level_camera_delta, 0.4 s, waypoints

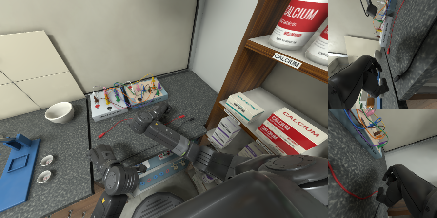R 17 529 434, 57 80 21, 7 -30 95, 11, tips 18 29 107, 18 66 108, 6 43 74, -10 40 66, -22 40 59. L -273 524 188, -70 72 -2, 28 24 -93, 10, tips 18 -29 107, 18 -65 108, 6 -43 74, -10 -40 66, -21 -39 60. Base. Camera 572, 0 74 67, 100 0 0

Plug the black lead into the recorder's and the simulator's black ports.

R532490477474496474500t500500500i500500500m500500500r500500500l500500500 L506519492478493504500t500500500i500500500m500500499r500500500l500500500 B500500500
